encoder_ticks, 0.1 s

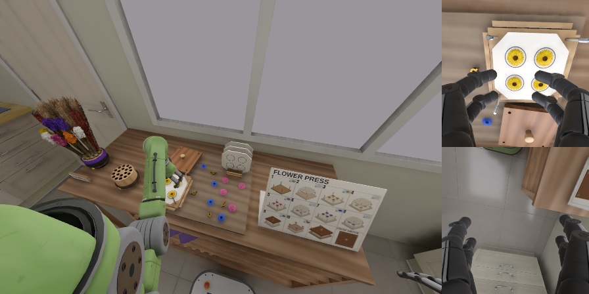R joints 66 -25 89 51 114 155 35, 236 -552 153, 0 0 -100, 98 22 0, 126, tips 18 -74 147, 18 74 147, -18 74 147, -18 -74 147. L joints 26 -23 87 44 53 -139 -63, 445 371 113, 0 0 -100, 0 100 0, 53, tips 18 35 141, 18 -34 141, -18 -34 142, -18 34 141. Torso joints 773. Base. Camera 111 20 763, 69 18 -70, 25 -97 0
2803,1764,3062,2633,3342,3814,2442,126,18,-74,147,18,74,147,-18,74,147,-18,-74,147,2339,1789,3038,2549,2654,468,1337,53,18,35,141,18,-34,141,-18,-34,142,-18,34,141,773,0,0,2048

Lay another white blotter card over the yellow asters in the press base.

2803,1764,3062,2633,3342,3814,2442,126,18,-74,147,18,74,147,-18,74,147,-18,-74,147,2339,1789,3038,2550,2654,468,1336,119,18,69,147,18,-69,147,-18,-69,148,-18,69,147,773,0,0,2048
